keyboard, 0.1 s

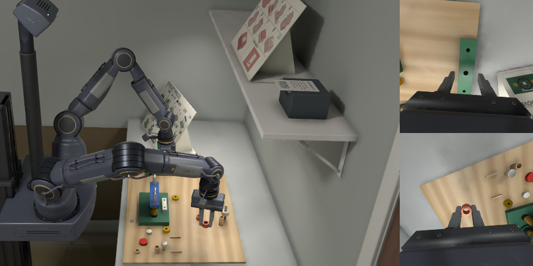R 105 1083 1379, 1 100 0, -99 1 17, 23. L -71 1142 1836, 0 100 0, -7 0 100, 55. Base. Camera 1190, 4 47 88, 100 -8 0

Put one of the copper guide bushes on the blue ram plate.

R> a17 r10 w11 x4
